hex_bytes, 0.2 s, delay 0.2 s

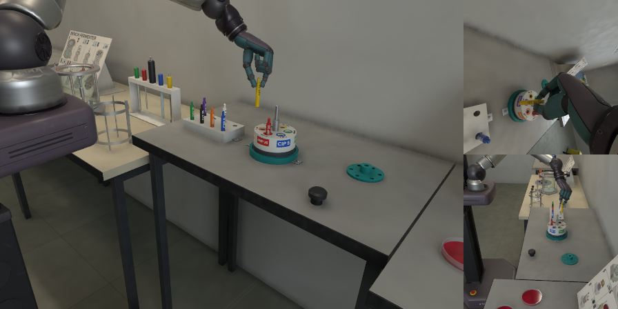R 82 243 968, 5 94 -34, 100 -3 6, 1, tips 15 34 125, 16 56 126, 7 43 67, -10 41 59, -21 40 54. Base. Camera 422, 1 43 90, 100 -2 0

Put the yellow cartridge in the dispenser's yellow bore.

7409008D3800800800FFF800800800800800800800800800800800800800800800800800800
